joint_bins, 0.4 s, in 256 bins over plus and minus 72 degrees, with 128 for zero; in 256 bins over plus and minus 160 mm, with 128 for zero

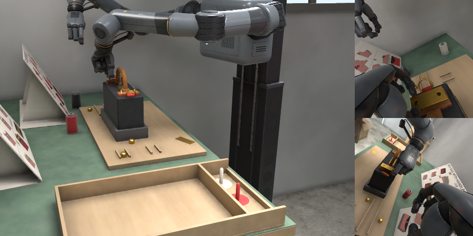R joints 32 71 -2 94 101 -91 -38, 560 -383 285, 0 0 -100, 50 87 0, 9, tips 17 29 107, 25 64 109, 6 44 75, -13 40 67. L joints 85 23 -70 72 110 -64 -31, 556 -148 189, -12 4 -99, 6 100 4, 10, tips 17 -27 108, 25 -62 109, 6 -45 63, -14 -43 57. Torso joints 693. Base. Camera 1210 1171 519, -57 -76 -32, -80 59 1

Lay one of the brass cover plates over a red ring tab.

127 127 128 128 127 129 127 23 128 128 128 128 128 128 128 128 128 128 128 128 126 125 130 121 131 124 122 0 128 128 128 128 128 128 128 128 128 128 128 128 134 128 128 128
